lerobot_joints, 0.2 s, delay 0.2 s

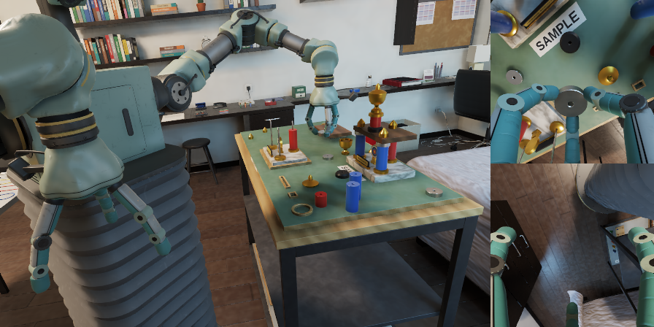R joints 95 38 -74 131 -119 127 139, 354 -147 233, 0 0 -100, 0 100 0, 142, tips 0 -82 147, 71 41 147, -71 41 147. L joints 3 118 -30 96 -83 75 -79, 310 616 178, 0 0 -100, 66 -75 0, 36, tips 0 24 146, 23 -14 146, -24 -13 146. Torso joints 386. Base. Camera 728 -264 463, -62 69 -37, 77 63 -10
{"right_j1.pos": 95.1, "right_j2.pos": 38.2, "right_j3.pos": -73.7, "right_j4.pos": 130.5, "right_j5.pos": -119.4, "right_j6.pos": 127.3, "right_j7.pos": 139.4, "right_grip.pos": 100, "right_thumb_x.pos": 0.0, "right_thumb_y.pos": -81.8, "right_thumb_z.pos": 146.7, "right_index_x.pos": 70.7, "right_index_y.pos": 40.8, "right_index_z.pos": 146.7, "right_middle_x.pos": -70.7, "right_middle_y.pos": 40.8, "right_middle_z.pos": 146.7, "left_j1.pos": 3.0, "left_j2.pos": 117.6, "left_j3.pos": -30.1, "left_j4.pos": 95.6, "left_j5.pos": -83.0, "left_j6.pos": 74.8, "left_j7.pos": -79.1, "left_grip.pos": 25, "left_thumb_x.pos": 0.0, "left_thumb_y.pos": 23.9, "left_thumb_z.pos": 146.3, "left_index_x.pos": 23.2, "left_index_y.pos": -13.9, "left_index_z.pos": 146.0, "left_middle_x.pos": -23.6, "left_middle_y.pos": -13.2, "left_middle_z.pos": 146.2, "t1.pos": 385.9, "forward.pos": 0.0, "left.pos": 0.0, "turn_left.pos": 0.0}

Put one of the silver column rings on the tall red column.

{"right_j1.pos": 95.1, "right_j2.pos": 38.3, "right_j3.pos": -73.7, "right_j4.pos": 130.6, "right_j5.pos": -119.4, "right_j6.pos": 127.3, "right_j7.pos": 139.4, "right_grip.pos": 100, "right_thumb_x.pos": 0.0, "right_thumb_y.pos": -81.8, "right_thumb_z.pos": 146.7, "right_index_x.pos": 70.7, "right_index_y.pos": 40.8, "right_index_z.pos": 146.8, "right_middle_x.pos": -70.7, "right_middle_y.pos": 40.8, "right_middle_z.pos": 146.8, "left_j1.pos": 4.5, "left_j2.pos": 119.2, "left_j3.pos": -30.8, "left_j4.pos": 95.3, "left_j5.pos": -81.9, "left_j6.pos": 76.4, "left_j7.pos": -81.1, "left_grip.pos": 15, "left_thumb_x.pos": 0.0, "left_thumb_y.pos": 14.6, "left_thumb_z.pos": 143.0, "left_index_x.pos": 10.3, "left_index_y.pos": -6.2, "left_index_z.pos": 140.7, "left_middle_x.pos": -10.0, "left_middle_y.pos": -6.0, "left_middle_z.pos": 140.7, "t1.pos": 385.9, "forward.pos": -0.2, "left.pos": 0.2, "turn_left.pos": 0.0}
